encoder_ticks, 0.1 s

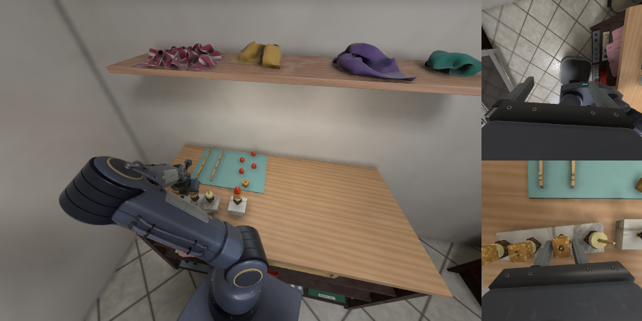R joints -35 53 -75 113 41 27 14, 426 -394 926, 12 -32 -94, -93 -36 0, 39. L joints -12 3 6 77 -20 105 13, 370 247 1285, 0 0 -100, 0 -100 0, 110. Torso joints 557. Base. Head -64 43. Camera 9 -74 1576, 32 -65 -69, -90 -44 0
1654,2655,1198,3336,2517,2351,2213,39,1913,2078,2111,2929,1820,3246,2196,110,557,0,0,2048,1319,2541

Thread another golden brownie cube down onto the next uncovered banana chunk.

1653,2655,1198,3336,2517,2352,2213,40,1913,2078,2111,2930,1820,3245,2196,110,557,0,0,2048,1319,2541
